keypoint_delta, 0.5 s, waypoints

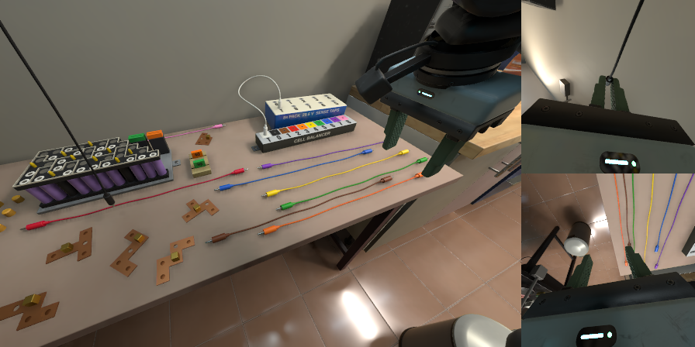R 229 175 224, 24 97 9, -36 1 93, 60. L -246 -123 269, 34 -1 94, -94 -1 34, 11. Base. Camera 1171, 0 70 72, 100 0 0

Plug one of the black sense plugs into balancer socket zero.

R501500499498501501499501501 L521533515525498492503498496 B500501500
